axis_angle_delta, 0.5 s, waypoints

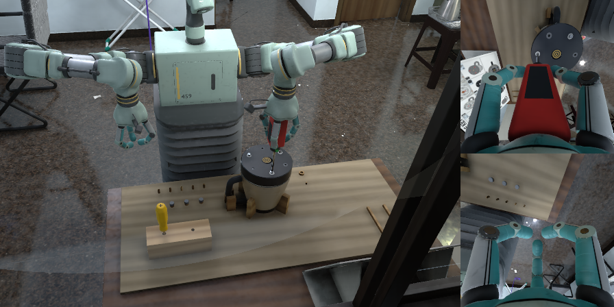R 343 -216 276, 0 0 -100, -24 -97 0, 17, tips 0 -17 132, 14 8 132, -14 8 132. L 452 188 341, -2 0 -100, -84 -54 2, 39, tips 0 31 145, 24 -14 146, -19 -13 145. Base. Camera 1312 -103 1046, -75 14 -65, 16 99 3

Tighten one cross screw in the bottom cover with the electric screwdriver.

right position: 0.0 0.0 0.0; index: 0.0 0.0 0.0; middle: 0.0 0.0 0.0
left position: -0.1 -0.1 -0.4; gripper: 2.4; thumb: 0.1 -3.2 -1.7; index: -4.0 2.5 -3.2; middle: 3.4 1.9 -2.4
base: 0.0 0.0 0.0
